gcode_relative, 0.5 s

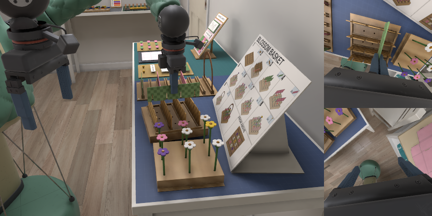R 645 -363 266, 0 0 -100, 0 -100 0, 110. L 803 14 146, 0 0 -100, 44 -90 0, 2. Camera 984 -756 516, -24 84 -48, 96 26 -3

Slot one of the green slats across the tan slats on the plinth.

T1 G91 G1 X-0.4 Y-0.4 Z0.2
T2 G91 G1 X-0.6 Y-1.5 Z-13.9 A0.0 B-0.2 C0.3 S0.0
